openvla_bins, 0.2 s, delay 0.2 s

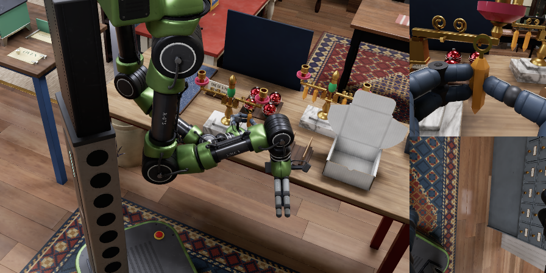R 229 204 1321, 6 100 4, -17 5 -98, 126, tips 0 -75 146, 12 74 147, -12 74 147. L 170 -69 1722, 45 -57 69, 89 33 -31, 9, tips 0 14 129, 12 -13 131, -12 -13 131. Base. Camera 1221, 5 -75 -66

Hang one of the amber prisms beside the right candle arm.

128 128 128 128 128 128 255 128 128 128 128 128 128 128 128 128 128 128 128 128 128 128 0 128 128 128 128 128 128 128 128 128 128 128 128
